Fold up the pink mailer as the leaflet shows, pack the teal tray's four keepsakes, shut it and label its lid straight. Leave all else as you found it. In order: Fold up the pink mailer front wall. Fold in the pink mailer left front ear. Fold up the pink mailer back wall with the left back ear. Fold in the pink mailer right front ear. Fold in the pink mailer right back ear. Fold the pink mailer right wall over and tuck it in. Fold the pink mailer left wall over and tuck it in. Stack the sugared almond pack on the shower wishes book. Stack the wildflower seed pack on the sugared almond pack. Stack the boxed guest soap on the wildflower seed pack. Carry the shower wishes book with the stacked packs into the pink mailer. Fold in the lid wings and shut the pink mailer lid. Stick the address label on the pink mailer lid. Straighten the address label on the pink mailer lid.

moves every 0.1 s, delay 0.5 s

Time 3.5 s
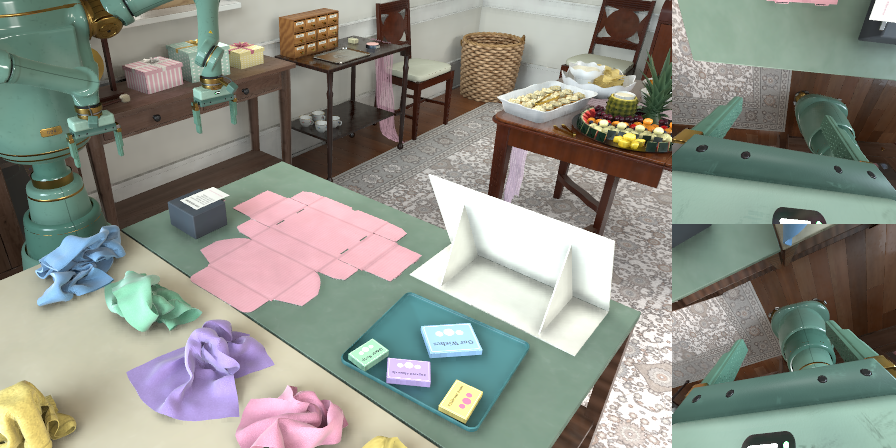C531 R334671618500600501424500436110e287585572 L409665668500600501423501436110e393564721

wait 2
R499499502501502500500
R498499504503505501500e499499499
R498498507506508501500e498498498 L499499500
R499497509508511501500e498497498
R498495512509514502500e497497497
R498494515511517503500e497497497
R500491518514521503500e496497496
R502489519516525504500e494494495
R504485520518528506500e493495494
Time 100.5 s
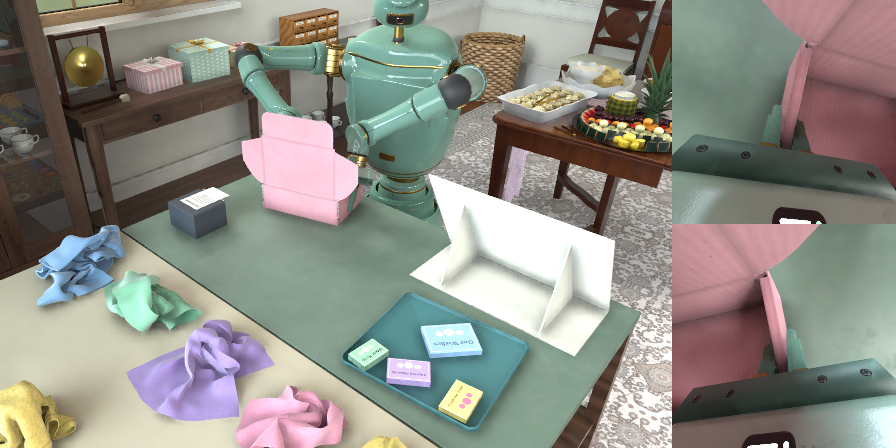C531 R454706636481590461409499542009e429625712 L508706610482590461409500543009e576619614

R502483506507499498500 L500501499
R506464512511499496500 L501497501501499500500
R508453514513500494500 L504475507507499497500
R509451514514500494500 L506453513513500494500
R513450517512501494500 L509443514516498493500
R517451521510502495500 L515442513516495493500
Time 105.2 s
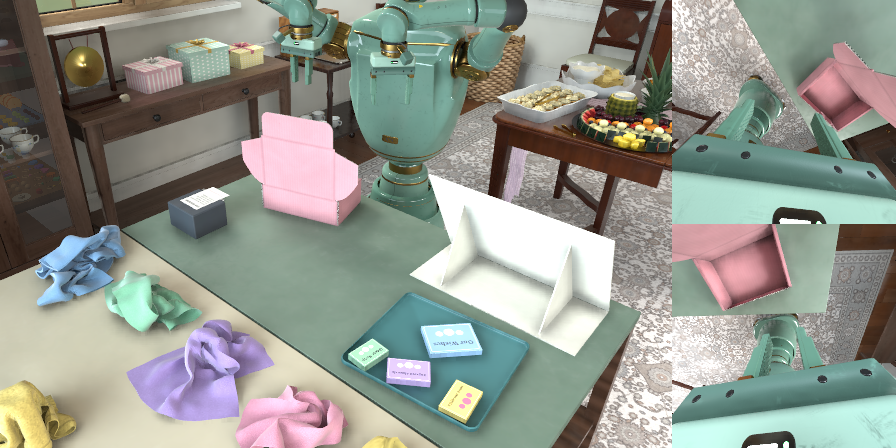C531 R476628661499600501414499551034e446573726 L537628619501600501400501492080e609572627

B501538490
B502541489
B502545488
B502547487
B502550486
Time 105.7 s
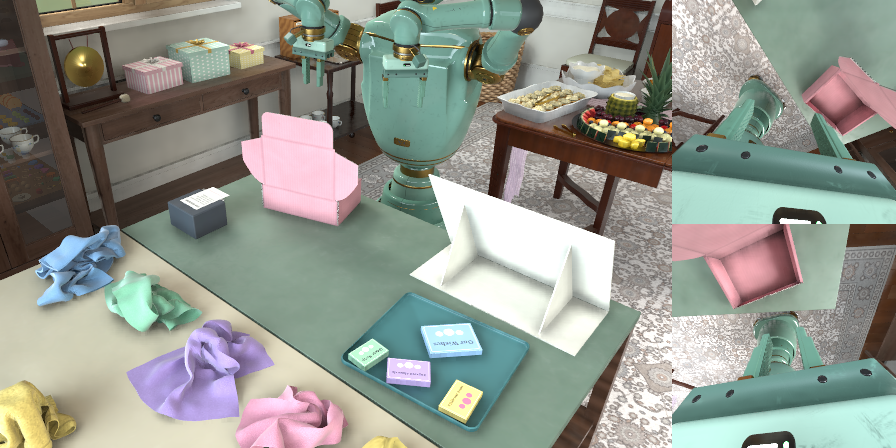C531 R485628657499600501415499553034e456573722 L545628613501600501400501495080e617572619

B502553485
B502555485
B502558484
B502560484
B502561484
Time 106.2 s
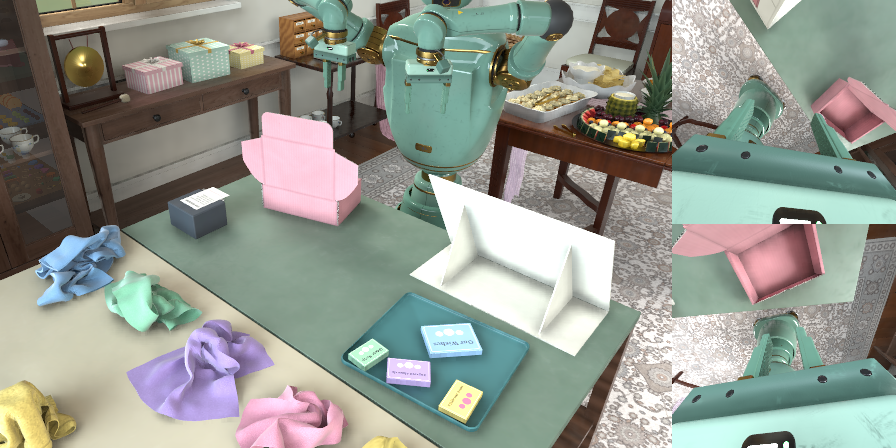C531 R499628649499600501417499556034e475573715 L557628603501600501400501499080e631572604

B503563483
B503564482
B503566481
B503567482
B503568482
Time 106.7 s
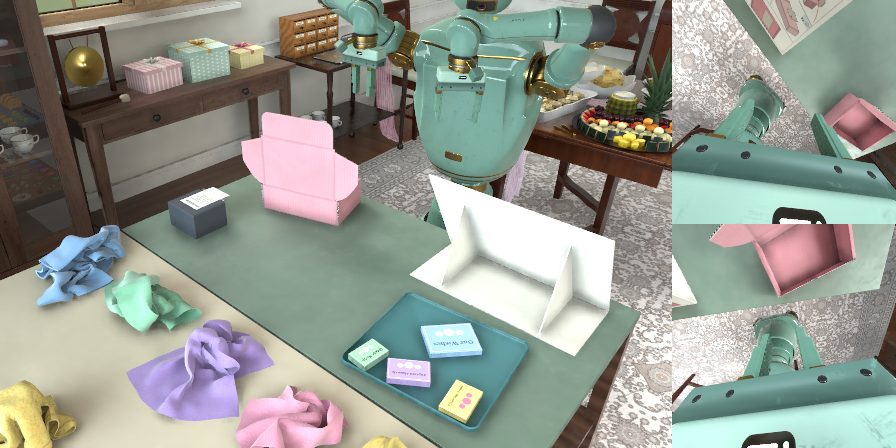C531 R521628635500600501421499561034e499573703 L576628585501600501400501505080e648572584

B503568481
B503568481
B502568482
B502569481
B503568481
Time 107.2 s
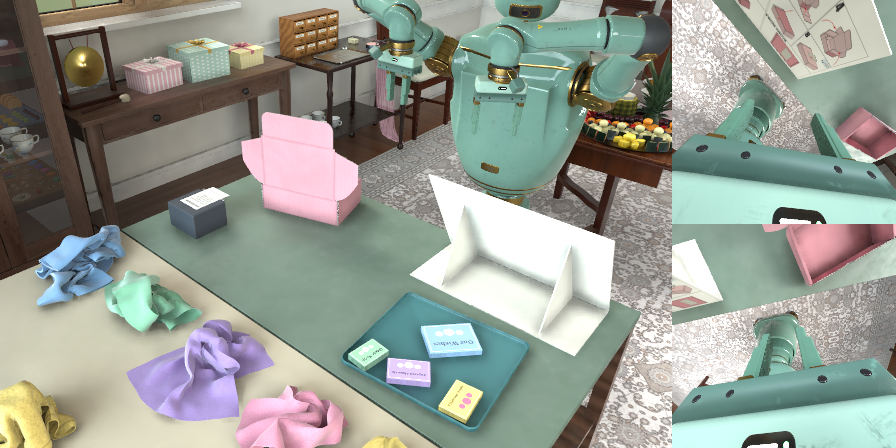C531 R543628619500600501425499566034e526573688 L595628566501600501401501512080e667572560

B503567482
B503566482
B503565482
B503564483
B502563483
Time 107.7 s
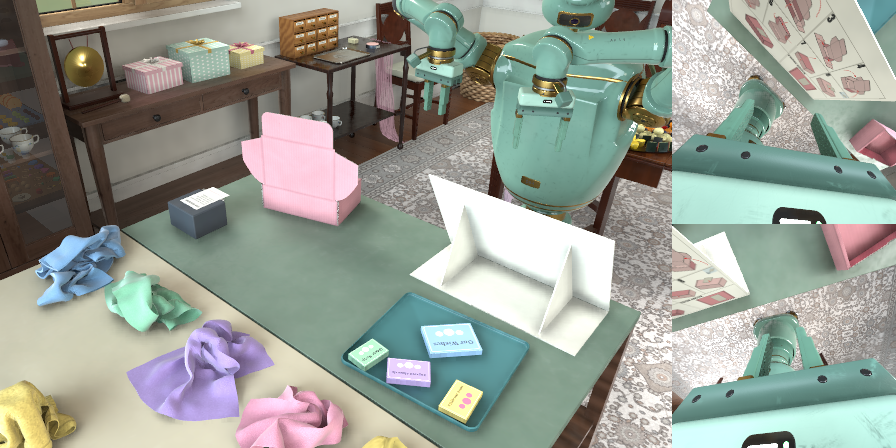C531 R566628600500600502430499571034e553573671 L614628544501600501402501519080e685572532

B502561483
B502558484
B502555485
B502554485
B502551486
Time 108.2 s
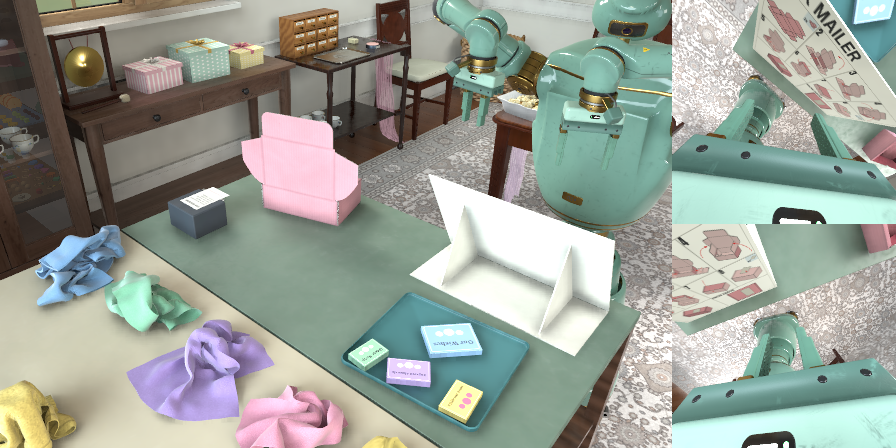C531 R586628581500600502435499576034e578573652 L630628521501600501403501525080e700572505

B502547487
B502545488
B502542488
B501538489
B501535491
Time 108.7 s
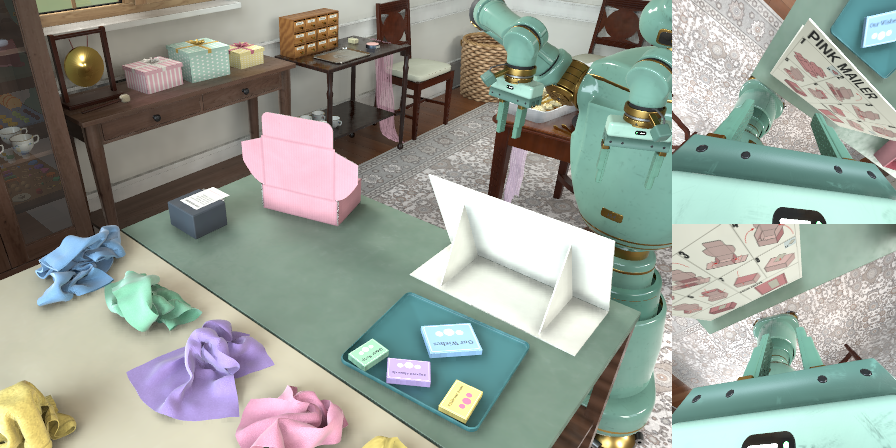C531 R603628563500600502440499580034e599573635 L643628501501600501405501531080e712572480

B501531492
B501528492
B501524493
B501520495
B500516496
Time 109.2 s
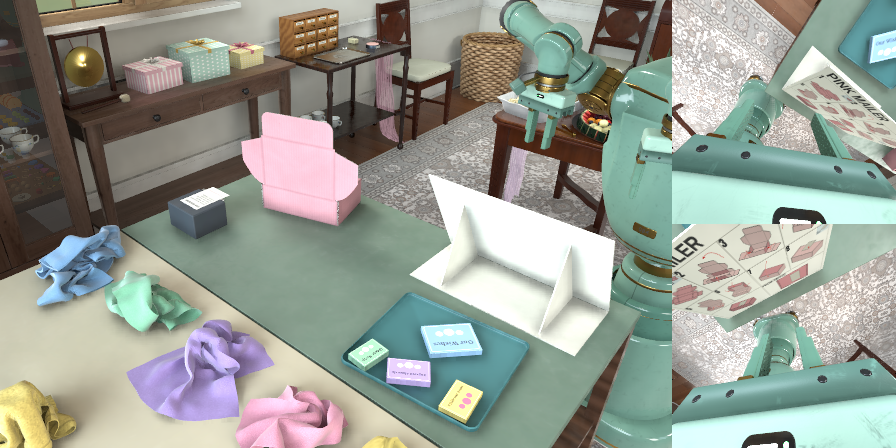C531 R615628548500600502443499582034e614573621 L652628484501600501406501535080e720572461

B500512496
B500509498
hold
hold
hold
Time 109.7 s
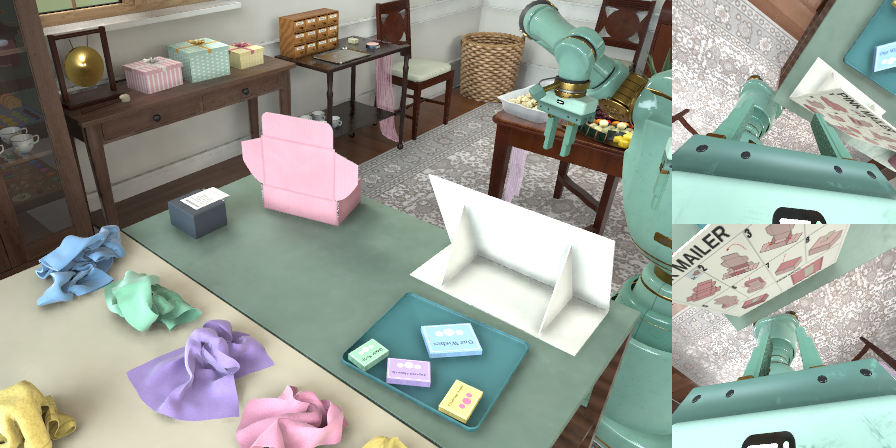C531 R622628539500600502446499584034e623573611 L657628474501600501407500538080e725572449

hold
hold
hold
B500501498
B501505493
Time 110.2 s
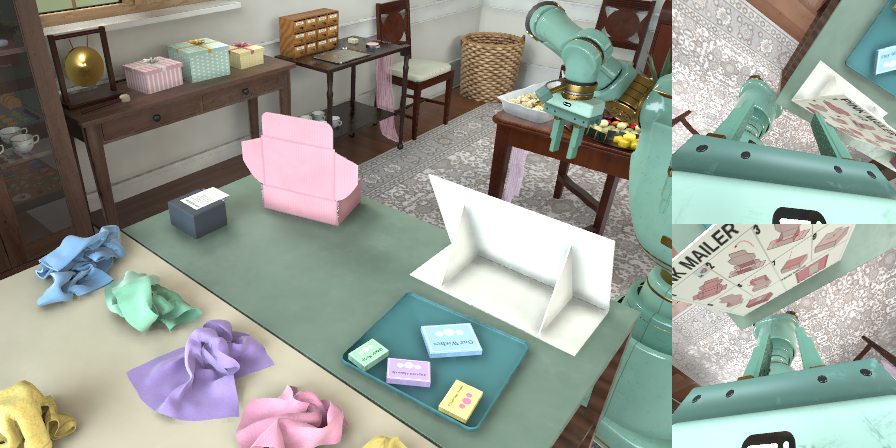C531 R623628537500600502446499584034e626573609 L659628471501600501408500538080e726572446

B502510486
B502516478
B503521471
B504525464
B505530457
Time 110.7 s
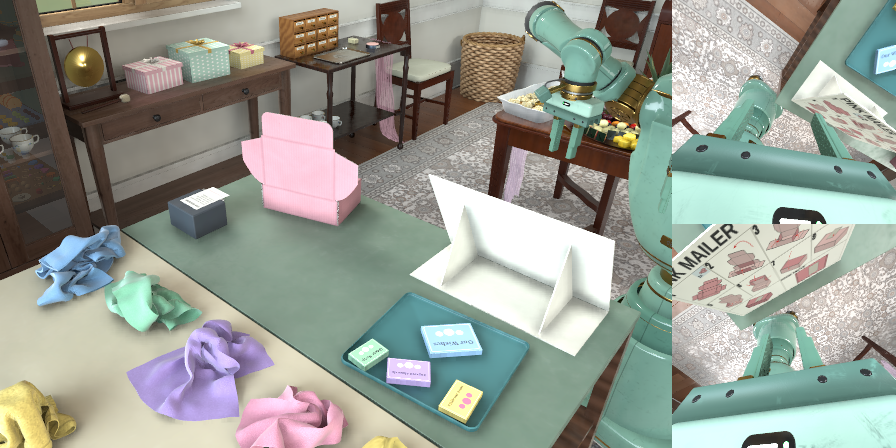C531 R623628537500600502446499584034e626573609 L659628472501600501408501539080e726572446

B506534451
B507538446
B508543440
B509547434
B510549431
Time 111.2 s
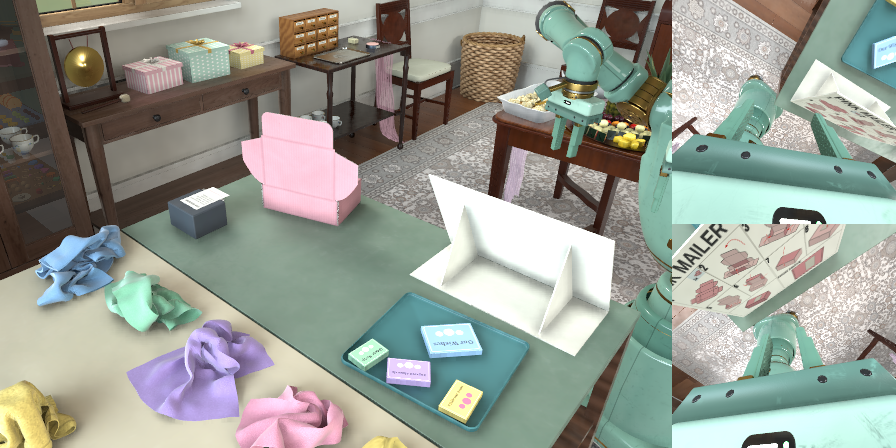C531 R625628539500600502454499589034e634573610 L654628471501600501412501547080e719572439

B511552427
B511554423
B512556420
B512558417
B512558417
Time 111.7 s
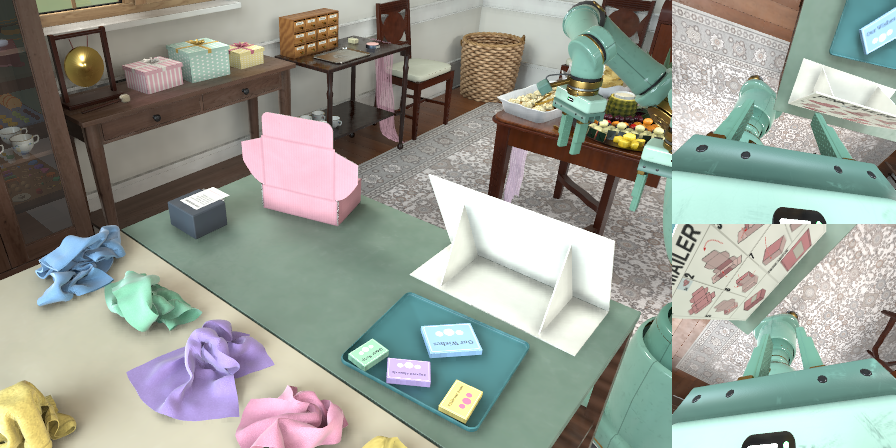C531 R629628543501600501474499597034e653573611 L644628470501600500424501564080e700572426

B513559415
B513559415
B512559416
B512559417
B512557419
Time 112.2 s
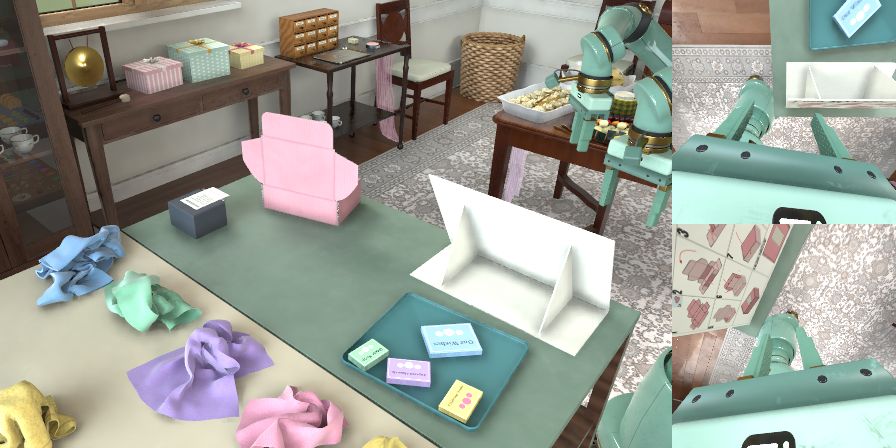C531 R637628547501600501503499600034e679573605 L629628473501600500445501584080e670572414

B512556420
B511554423
B510551428
B510548432
B509544437
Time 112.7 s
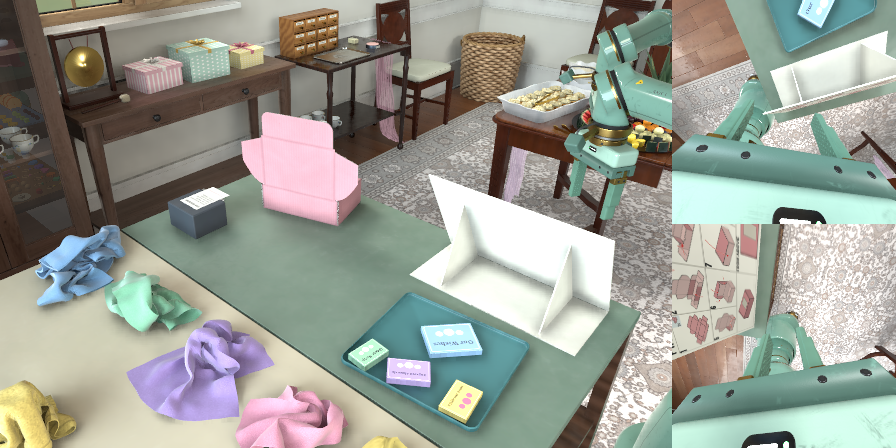C531 R645628549501600501534499594034e704573591 L615628481501600500474501597080e636572412

B508541441
B507537448
B506533453
B505528460
B504524466
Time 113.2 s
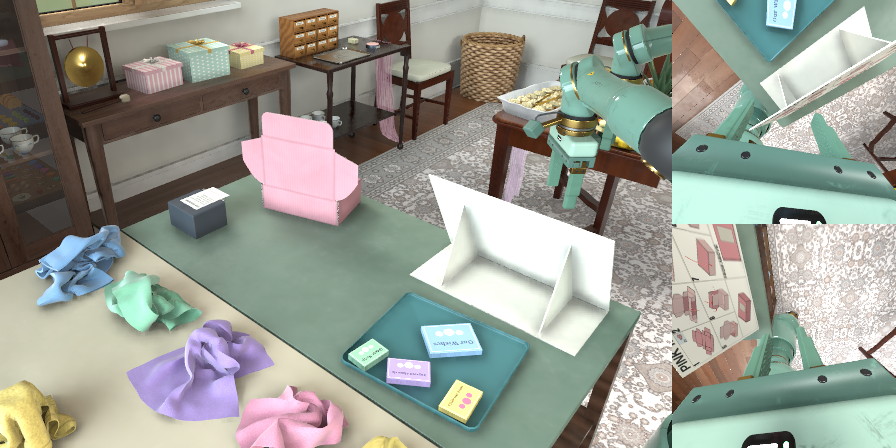C531 R653627548501600501559499581034e721573572 L605628491501600499502501600080e606572419

B503519474
B502514481
B501509488
hold
hold
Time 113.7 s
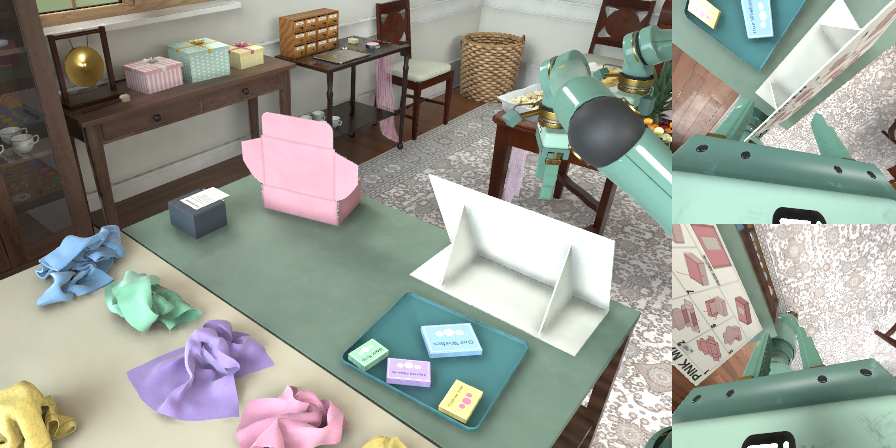C531 R658628546502600500573499568034e729573557 L600628500501600499521501598080e587572429

hold
hold
hold
L482507483500499500500
L463513467500498500500
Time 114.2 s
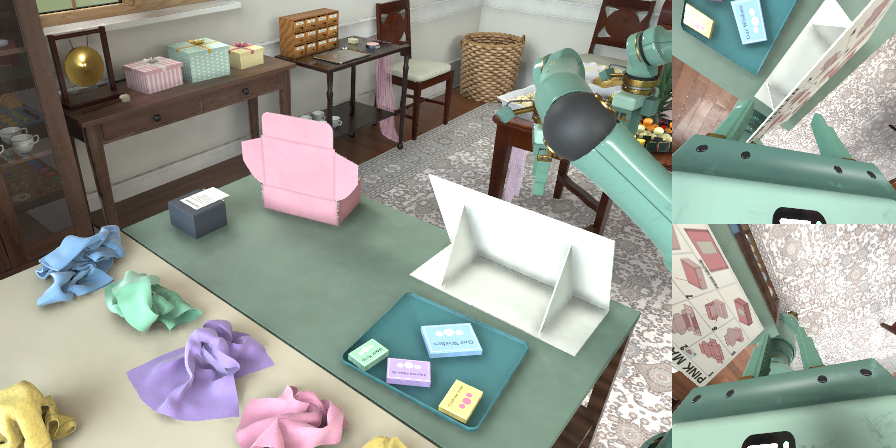C531 R659628545502600500577499563034e731573552 L599628502501600499527501596080e581572433

L454515459501497500500
L454516459500497500500
L457517461500497501500
L457520463500497501500
L458526465499497501500
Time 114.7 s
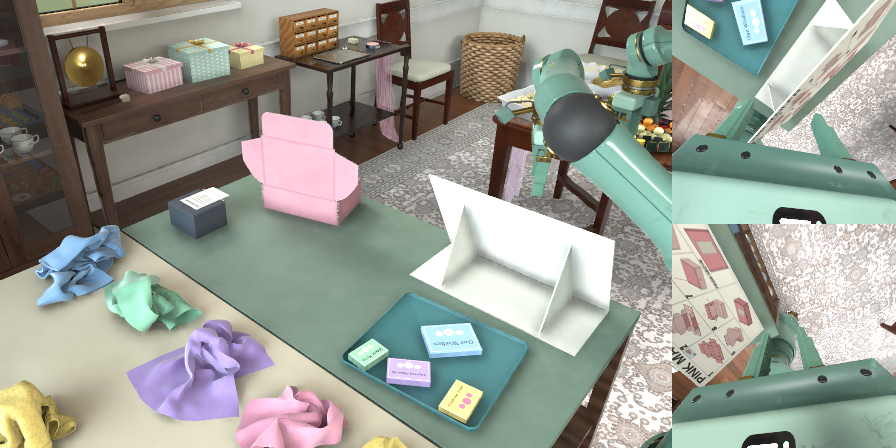C531 R660628546501600500577499563034e731573552 L596629500501600499527501596080e580573430

L460533468499497501500
L462541472500497500500
L464547475500497500485
L465550476500498501500
L465551476500498501500e496532484
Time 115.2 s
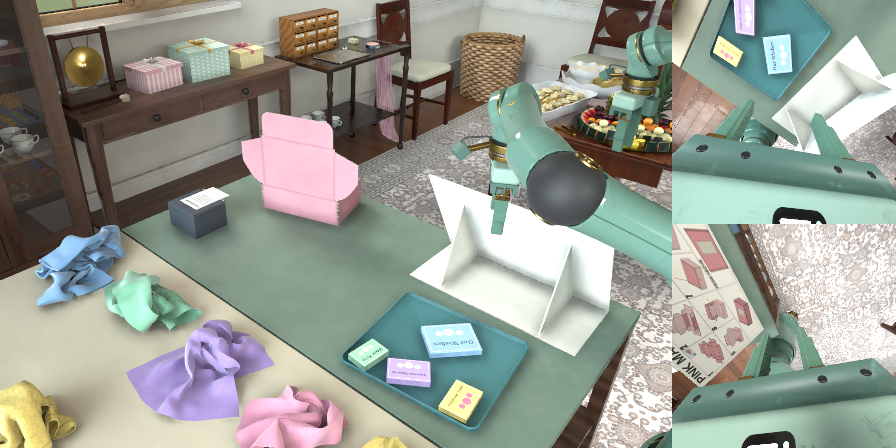C531 R660628546501600500577499563034e731573552 L574637481501600500522499598080e570584406

L465551476500497501500
L466551478500497501500
L474546483
L484539489500499501500
L492528495
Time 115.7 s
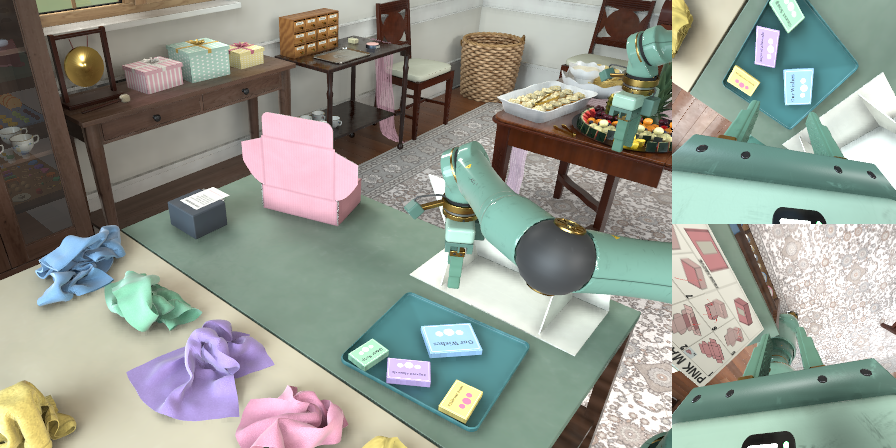C531 R660628546502600500577499563034e731573552 L552660464501600500517500599065e566601394

L497518499
L500510501501500501500
hold
L500502500
hold
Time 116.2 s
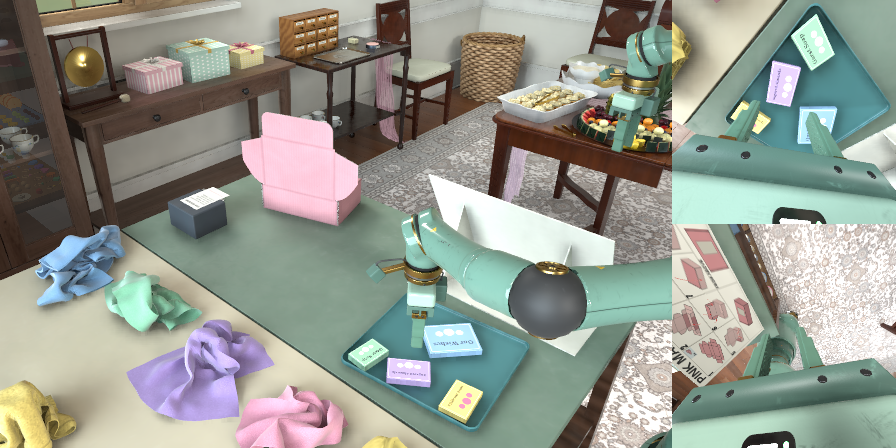C531 R660628545502600500577499563034e731573552 L537684454501600499513501599065e565613390

hold
hold
hold
hold
L501500501
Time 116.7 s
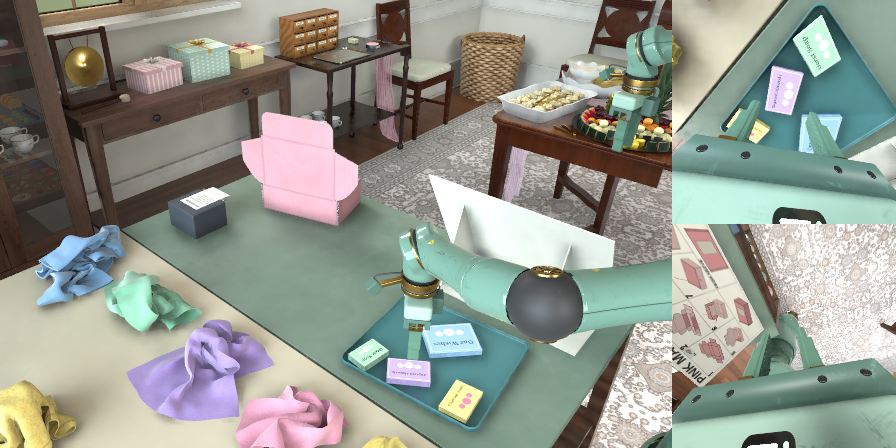C531 R660628545502600500577499563034e731573552 L537689454500600500513500599065e565614391

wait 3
L499521500
L498540500
L498544500
L499536500e498507510
L500524500
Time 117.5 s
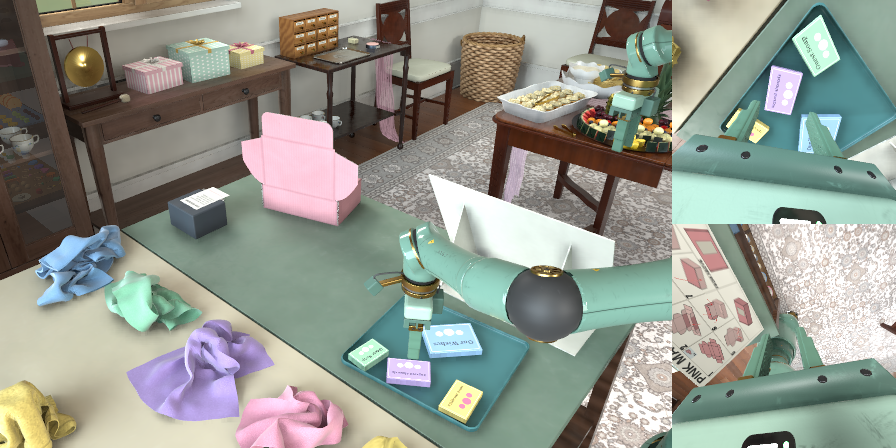C531 R660628546502600500577499563034e731573552 L537689454500600500513500599065e565614391

L500514499
L501507499
L500503500
hold
hold
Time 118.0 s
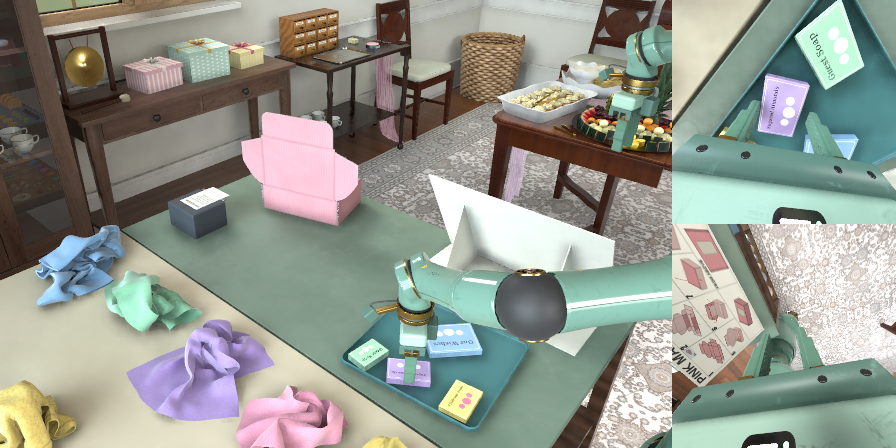C531 R659628546502600500577499563034e731573552 L536707454500600500513500599065e563619396

L500501499500500500460
L500501499500500500460
L500501500500500500460
L500501500500500500490
L501501500500500500490
L501501500500500500490
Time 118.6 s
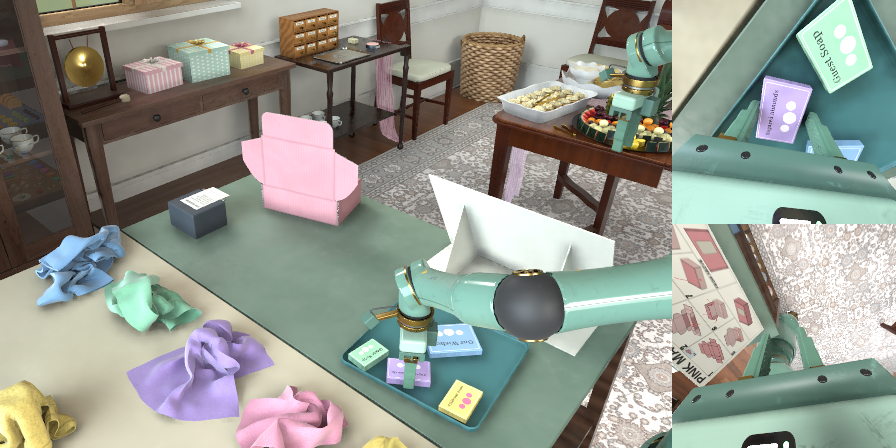C531 R660628546502600500577499563034e731573552 L536709454500600500513500599065e563620397

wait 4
L501483500
L503467503500499500500
L513468512500496500500
L524481522500493500500
L533492531500491500500
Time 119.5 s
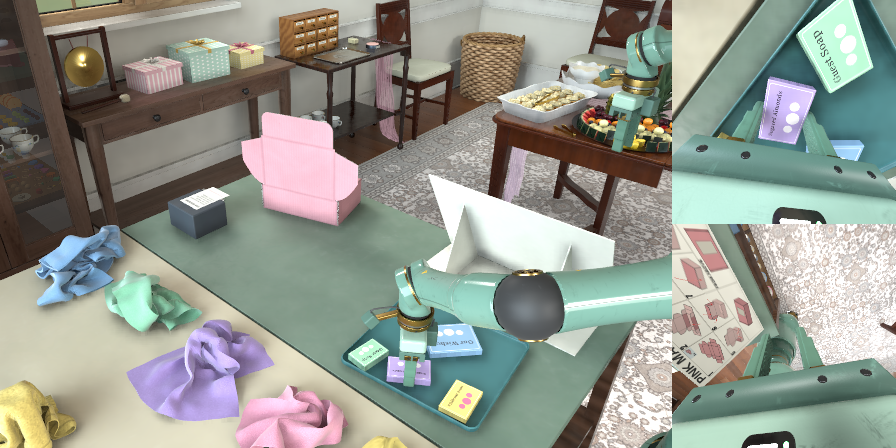C531 R660628546502600500577499563034e731573552 L536709454500600500513500599054e563620397

L538499536500490499500e496490528
L539501537500490499500
L536503534500491500500
L525512523500494500500
L513521512501497499500
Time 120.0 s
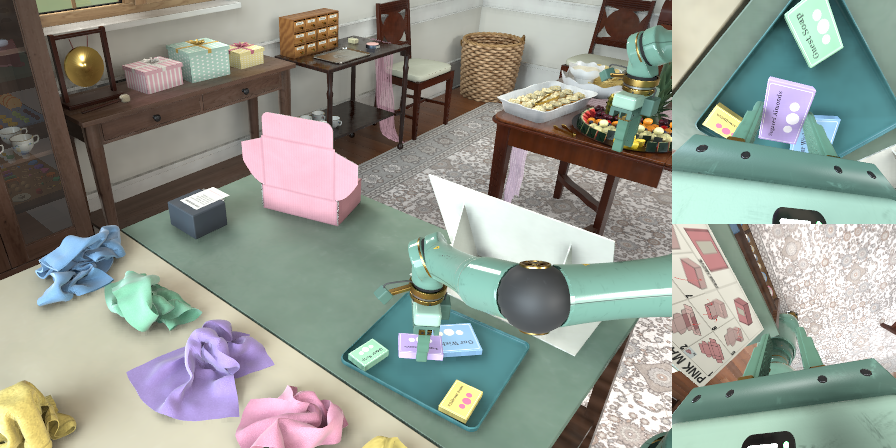C531 R660628545502600500577499563034e731573552 L543697461499600500506500600054e563616396

L505520504
L501513501501499500500
L500507500
L500504499
hold
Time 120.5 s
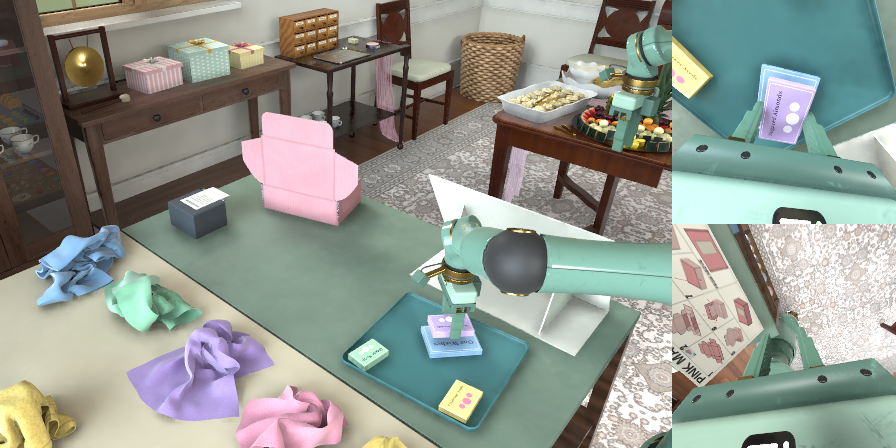C531 R660628546502600500577499563034e731573552 L560700477500600499491501600054e562613412

hold
hold
L501501500500500500515
hold
hold
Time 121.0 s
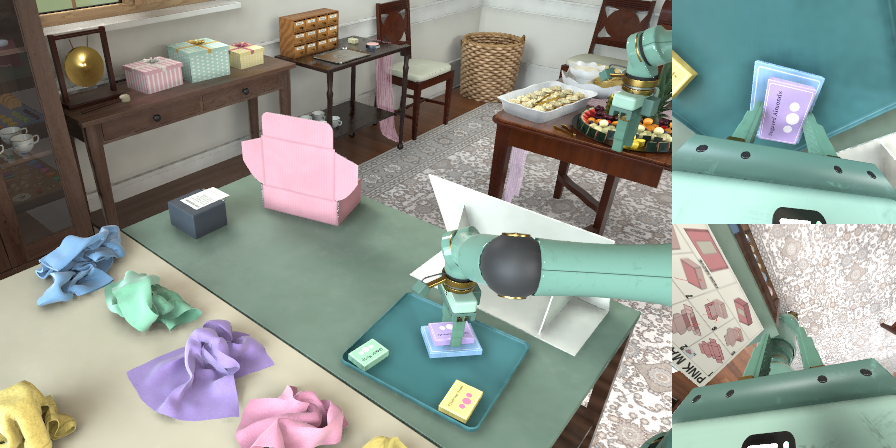C531 R660628546502600500577499563034e731573552 L560705478500600500489500599054e562616414

hold
L500490500
L500472500
L500459498
L500456495500498500500
L500464485499492500500
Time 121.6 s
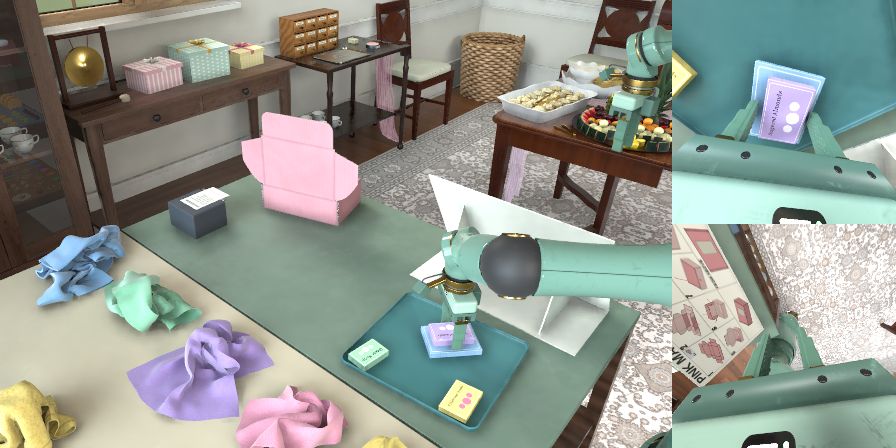C531 R660628546502600500577499563034e731573552 L560705478500600500489500599069e562616414

L500478469499482500500e504494464
L499489454499473500500e507502449
L498495444500467499500e512513439
L499498440500465499496e518520437
L499499439499464500500
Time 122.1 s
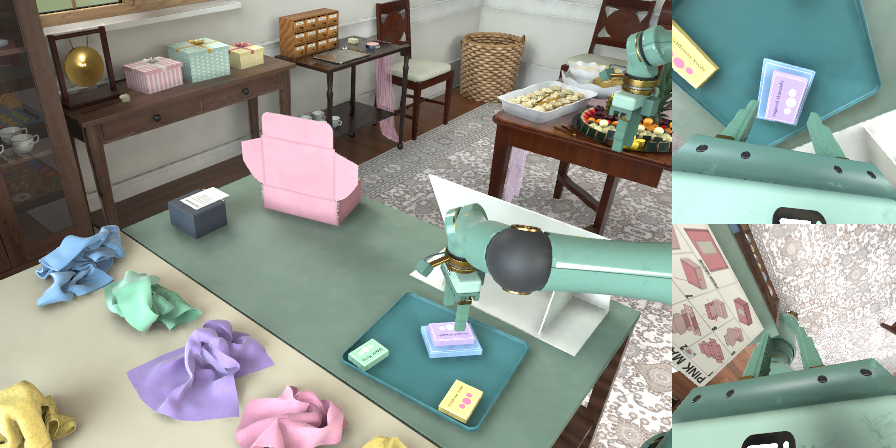C531 R660628546502600500577499563034e731573552 L560690477500600501488499599069e562610409

L499503448499469500500
L500512464499479500500
L500517480499488500500
L499517492
L500513498
